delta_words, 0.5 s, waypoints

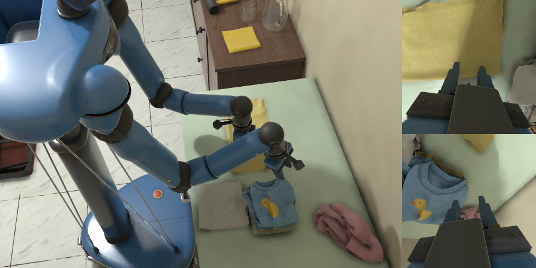R 218 1225 727, 27 96 3, 56 -19 81, 39. L 95 1310 888, 5 100 -1, -23 1 -97, 39. Base. Camera 2172, -4 81 58, 100 5 0

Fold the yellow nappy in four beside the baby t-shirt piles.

R near 14 tipnear 7 ccw 27 tipright 1 L left 26 down 17 near 70 ccw 18 tipleft 3 B500500500
